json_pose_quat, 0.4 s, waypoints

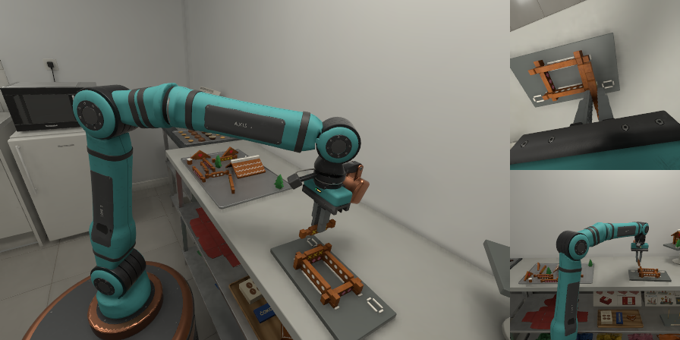R 345 -592 112, 1 0 -100, 42 91 1, 11. Camera -132 -738 473, 73 54 -42, 62 -79 5
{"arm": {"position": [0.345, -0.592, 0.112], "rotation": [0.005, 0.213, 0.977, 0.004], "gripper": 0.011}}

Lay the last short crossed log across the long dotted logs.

{"arm": {"position": [0.284, -0.681, 0.093], "rotation": [-0.001, 0.218, 0.976, 0.000], "gripper": 0.000}}
